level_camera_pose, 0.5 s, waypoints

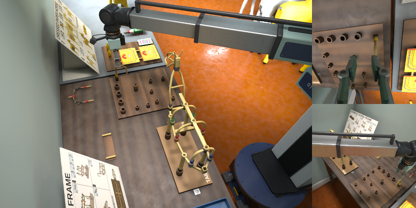R -164 744 837, 5 99 -16, -18 17 97, 30. Base. Camera 884, 2 79 62, 100 -3 0
R459686459505599484482517597030 B500500500

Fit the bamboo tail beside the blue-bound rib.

R455690463500600500472500596030
